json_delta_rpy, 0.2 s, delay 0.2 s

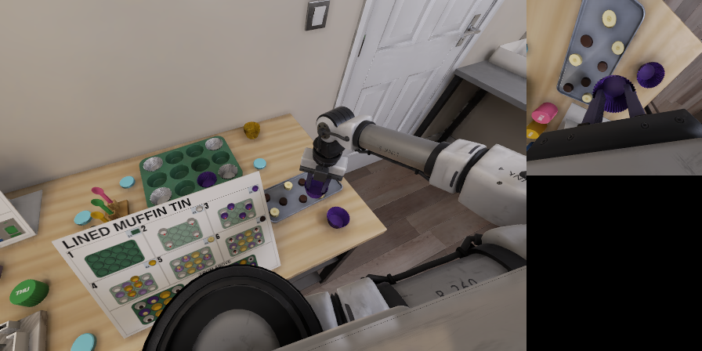R 565 -276 132, -1 0 -100, -58 -81 0, 34. Base. Head -16 52. Camera 242 -21 669, 59 -17 -79, -28 -96 0

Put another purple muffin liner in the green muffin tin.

{"arm": {"position": {"x": 33.6, "y": 29.7, "z": 9.6}, "rotation": {"roll": -0.2, "pitch": -0.3, "yaw": -0.1}, "grip": 0.32}}
